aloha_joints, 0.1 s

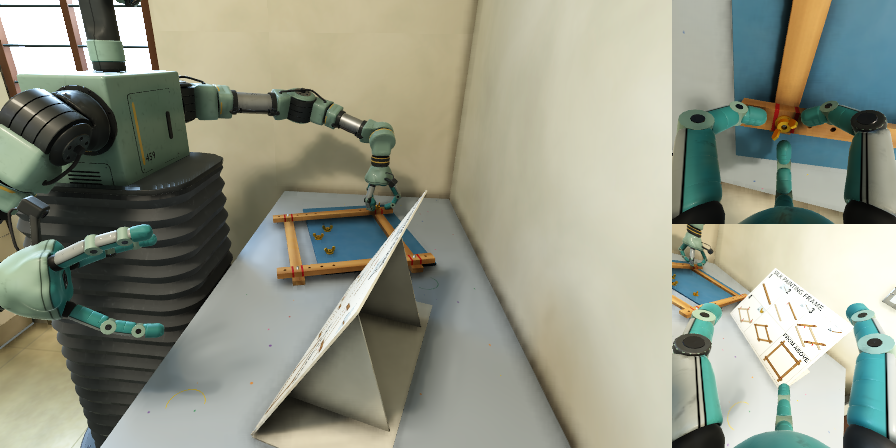R joints -36 27 64 132 -82 71 -156, 295 -396 244, 86 50 -7, 50 -86 -4, 142, tips 0 -82 147, 71 41 147, -71 41 147. L joints 87 40 -109 55 -104 84 -133, 605 394 39, 0 0 -100, -53 -85 0, 42, tips 0 29 133, 26 -14 133, -25 -14 133. Torso joints 382. Base. Camera 583 -795 500, -9 91 -41, 99 11 1
[1.518, 0.697, -1.909, 0.963, -1.809, 1.467, -2.314, 0.30, 0.000, 0.029, 0.133, 0.026, -0.014, 0.133, -0.025, -0.014, 0.133, -0.620, 0.477, 1.119, 2.302, -1.438, 1.238, -2.714, 1.00, 0.000, -0.082, 0.147, 0.071, 0.041, 0.147, -0.071, 0.041, 0.147, 0.382, 0.000, 0.000, 0.000]

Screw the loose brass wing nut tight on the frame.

[1.504, 0.698, -1.876, 0.961, -1.842, 1.486, -1.680, 0.30, 0.000, 0.029, 0.133, 0.026, -0.015, 0.133, -0.025, -0.014, 0.133, -0.620, 0.477, 1.119, 2.302, -1.438, 1.238, -2.714, 1.00, 0.000, -0.082, 0.147, 0.071, 0.041, 0.147, -0.071, 0.041, 0.147, 0.382, 0.000, 0.000, 0.000]
